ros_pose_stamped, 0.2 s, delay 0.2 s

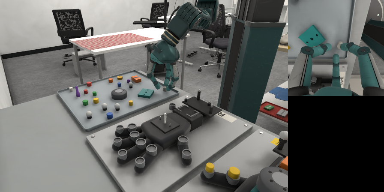R 221 199 34, 0 0 -100, -98 -22 0, 27, tips 0 -22 153, 19 11 152, -19 11 152. Base. Camera 211 845 332, 12 -88 -47, -99 -12 -3
pose: {position: {x: 0.2212, y: 0.1988, z: 0.0337}, orientation: {x: -0.781, y: 0.625, z: -0.001, w: 0.001}}
gripper: {position: 0.0271}
thumb: {thumb_x: 0.0000, thumb_y: -0.0221, thumb_z: 0.1525}
index: {index_x: 0.0188, index_y: 0.0109, index_z: 0.1519}
middle: {middle_x: -0.0188, middle_y: 0.0109, middle_z: 0.1521}
base: {forward: 0.0000, left: 0.0000, turn_left: 0.000}

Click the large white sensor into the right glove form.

pose: {position: {x: 0.2218, y: 0.1989, z: 0.0394}, orientation: {x: -0.781, y: 0.624, z: -0.001, w: 0.000}}
gripper: {position: 0.0314}
thumb: {thumb_x: 0.0000, thumb_y: -0.0224, thumb_z: 0.1525}
index: {index_x: 0.0226, index_y: 0.0131, index_z: 0.1526}
middle: {middle_x: -0.0199, middle_y: 0.0110, middle_z: 0.1522}
base: {forward: 0.0003, left: 0.0000, turn_left: 0.000}
